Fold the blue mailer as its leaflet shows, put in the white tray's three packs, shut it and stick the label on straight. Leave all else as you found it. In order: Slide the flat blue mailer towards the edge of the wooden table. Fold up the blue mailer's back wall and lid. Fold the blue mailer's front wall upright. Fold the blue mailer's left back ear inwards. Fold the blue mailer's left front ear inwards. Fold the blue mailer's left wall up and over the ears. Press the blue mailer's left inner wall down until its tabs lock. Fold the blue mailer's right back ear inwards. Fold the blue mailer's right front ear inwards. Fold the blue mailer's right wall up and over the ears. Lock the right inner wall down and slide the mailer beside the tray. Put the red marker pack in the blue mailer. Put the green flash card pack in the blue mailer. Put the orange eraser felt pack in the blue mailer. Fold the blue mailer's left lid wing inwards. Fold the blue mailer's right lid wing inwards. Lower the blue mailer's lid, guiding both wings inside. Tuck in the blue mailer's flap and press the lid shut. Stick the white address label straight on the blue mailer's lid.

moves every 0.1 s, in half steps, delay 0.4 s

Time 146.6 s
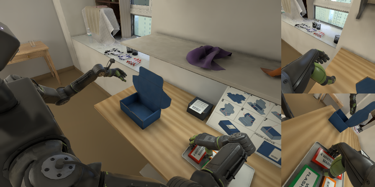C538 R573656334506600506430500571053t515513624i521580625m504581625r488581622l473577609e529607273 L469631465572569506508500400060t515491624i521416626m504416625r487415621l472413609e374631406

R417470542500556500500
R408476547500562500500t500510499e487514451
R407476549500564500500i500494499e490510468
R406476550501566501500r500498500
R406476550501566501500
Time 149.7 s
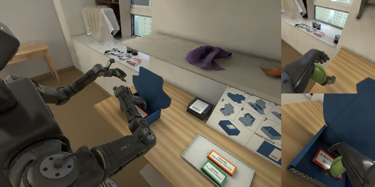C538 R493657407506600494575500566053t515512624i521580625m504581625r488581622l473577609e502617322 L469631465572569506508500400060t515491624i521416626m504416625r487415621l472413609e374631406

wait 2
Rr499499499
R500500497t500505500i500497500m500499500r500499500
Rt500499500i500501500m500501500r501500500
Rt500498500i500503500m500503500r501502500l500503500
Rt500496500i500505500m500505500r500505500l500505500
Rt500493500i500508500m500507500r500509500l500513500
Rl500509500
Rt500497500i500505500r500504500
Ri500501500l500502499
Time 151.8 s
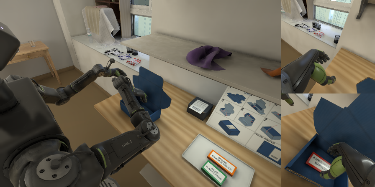C538 R495639405506600494574500568077t515501625i521593626m504593626r488593622l473591608e506609323 L469631465572569506508500400060t515491624i521416626m504416625r487415621l472413609e374631406

R563496399499468501500e548488371
R566498402499468501500e537484365
R569502405500466500500
R574506407500464500500
R581510412499460501500
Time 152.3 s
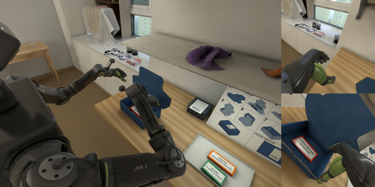C538 R511634380508600496555499584096t515488623i521604625m504606625r488607621l472602604e524610294 L469631465572569506508500400060t515491624i521416626m504416625r487415621l472413609e374631406

R587514417499458501500
R588516422500456500500
R587518423500454500500
R587518423500454500500
R586518422500454500500
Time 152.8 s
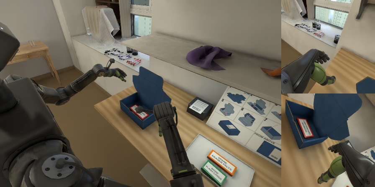C538 R531635355508600498523500597096t515488623i521604625m504606625r488607621l473601604e530603258 L469631465572569506508500400060t515491624i521416626m504416625r487415621l472413609e374631406

R584518423500454500500
R584518423499452499500
R584516426500454497500
R584516426499456499500
R572514436499462499500
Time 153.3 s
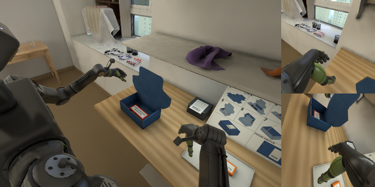C538 R555640334508600502482500598096t515488623i521604625m504606625r488607621l473601604e527597242 L469631465572569506508500400060t515491624i521416626m504416625r487415621l472413609e374631406

R551510452500470500500
R529504470499482499500
hold
hold
hold
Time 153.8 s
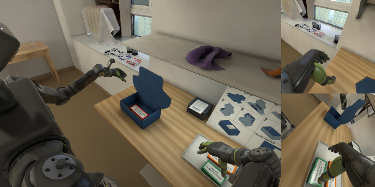C538 R578645314507600505444499583096t515488623i521604625m504606625r488607621l473601604e530598252 L469631465572569506508500400060t515491624i521416626m504416625r487415621l472413609e374631406

hold
R497498500
R496498501
hold
R496496501
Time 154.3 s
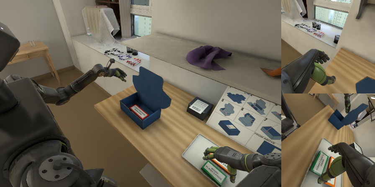C538 R582646311507600505438500578096t515488623i521604625m504606625r488607621l473601604e531597257 L469631465572569506508500400060t515491624i521416626m504416625r487415621l472413609e374631406

hold
hold
hold
hold
hold
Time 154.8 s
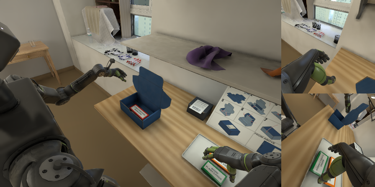C538 R582646311507600505438500578096t515488623i521604625m504606625r488607621l473601604e531597257 L469631465572569506508500400060t515491624i521416626m504416625r487415621l472413609e374631406

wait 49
R494516494
R491536492
R493544493500498500500
R494540497t500509502i500495501m500494500r500493500l500495503
R496526499i500495501m500489500r500488500
R497510500t500508501i500497500r500494500
R496502499t499500500i500506498m500495500r500495500
R496504499t500504501i500504499m500502500r500499500l500501500
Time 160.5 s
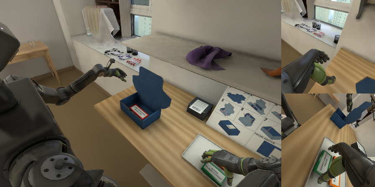C538 R581653310507600505438500578096t515488623i521604625m504606625r488607621l473601604e531600256 L469631465572569506508500400060t515491624i521416626m504416625r487415621l472413609e374631406

Rt500511502i500501500m500501500
Rt501517502i500496501m500499500
Rm500497500r500497501
Ri500494501m500495500r500495501l499500500
hold
